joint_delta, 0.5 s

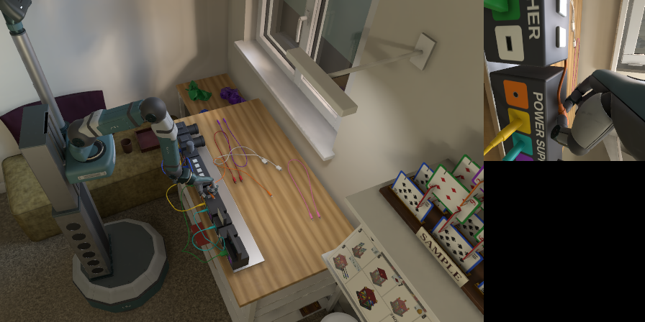R joints 19 58 121 -55 -59, 552 -190 878, 29 -65 -70, 91 41 0, 1, tips 18 34 107, 19 56 108, 6 45 63. Torso joints 758. Base. Camera 328 -1234 2351, 21 63 -75, 96 -28 4

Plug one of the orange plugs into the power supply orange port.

R501502499500500499t501513494i502487493m500500500 B500500500
